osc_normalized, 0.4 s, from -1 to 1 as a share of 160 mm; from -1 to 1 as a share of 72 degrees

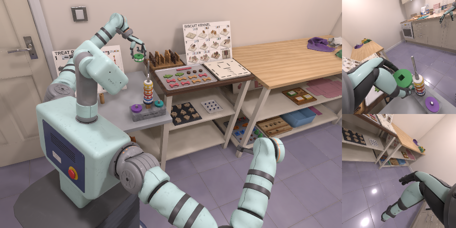R 430 -498 268, 0 0 -100, 100 0 0, 81, tips 13 -10 103, 18 89 104, 3 90 105. L 586 283 363, -28 -32 -91, -74 67 0, 31, tips 13 -10 105, 13 -69 105, 5 -38 53. Base. Camera -212 -526 942, 62 43 -65, 62 -78 8

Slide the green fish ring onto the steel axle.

[0.001, -0.004, -0.003, 0.000, 0.000, 0.000, -1.00, 0.000, 0.000, 0.000, 0.000, 0.000, 0.000, 0.000, 0.000, 0.000, 0.132, -0.273, 0.214, 0.003, 0.000, -0.033, 0.60, 0.000, 0.000, 0.000, 0.000, 0.000, 0.000, 0.000, 0.000, 0.000, 0.000, 0.000, 0.000]
